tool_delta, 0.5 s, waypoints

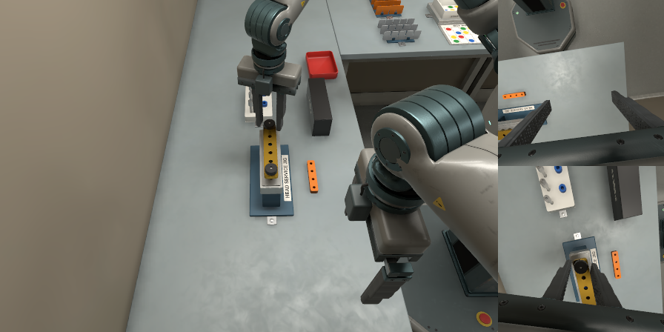R 19 584 580, 0 100 0, 94 0 -35, 40. L 145 483 202, 0 100 0, -1 0 -100, 128. Base. Camera 729, -4 79 61, 100 5 0

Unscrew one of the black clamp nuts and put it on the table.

R501500504500500500500 L501501500500500500500 B500500500
